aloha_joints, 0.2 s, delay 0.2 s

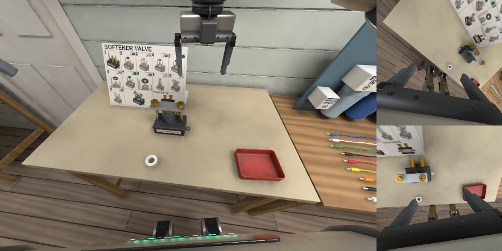R joints 112 20 -92 82 -70 98 -116, 459 -58 305, 0 0 -100, 0 -100 0, 110. L joints 16 110 6 108 -54 91 -136, 340 374 348, 17 -23 -96, 36 -89 28, 110. Torso joints 426. Base. Head -3 50. Camera 117 -4 474, 64 -3 -77, -5 -100 0
[0.286, 1.923, 0.110, 1.892, -0.945, 1.586, -2.378, 1.00, 1.955, 0.347, -1.607, 1.439, -1.223, 1.710, -2.031, 1.00, 0.426, 0.000, 0.000, 0.000, -0.047, 0.875]

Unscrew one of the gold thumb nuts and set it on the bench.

[0.588, 1.709, -0.236, 1.773, -1.037, 1.617, -2.397, 1.00, 1.954, 0.347, -1.608, 1.440, -1.224, 1.709, -2.030, 1.00, 0.426, 0.000, 0.000, 0.000, -0.046, 0.875]
